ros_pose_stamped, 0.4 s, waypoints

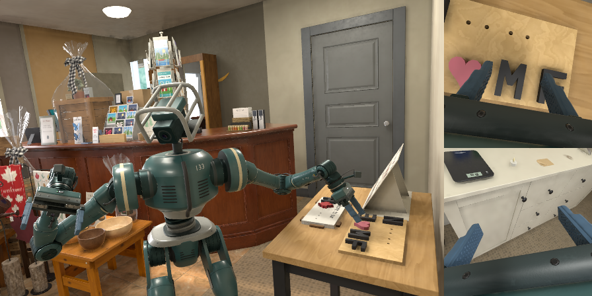R 366 -392 295, 90 -2 -44, 17 -90 40, 110. L 324 611 99, 45 34 -82, 61 -79 1, 71. Base. Camera 1184 -185 570, -94 30 -16, 32 94 -9
right_pose: {position: {x: 0.3663, y: -0.3924, z: 0.2949}, orientation: {x: 0.827, y: 0.184, z: 0.515, w: 0.130}}
right_gripper: {position: 0.1100}
left_pose: {position: {x: 0.3244, y: 0.6106, z: 0.0991}, orientation: {x: -0.903, y: -0.311, z: -0.283, w: 0.091}}
left_gripper: {position: 0.0713}
base: {forward: 0.0000, left: 0.0000, turn_left: 0.000}

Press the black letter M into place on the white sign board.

right_pose: {position: {x: 0.3664, y: -0.3924, z: 0.2948}, orientation: {x: 0.827, y: 0.184, z: 0.515, w: 0.130}}
left_pose: {position: {x: 0.3238, y: 0.6108, z: 0.0930}, orientation: {x: -0.903, y: -0.311, z: -0.281, w: 0.093}}
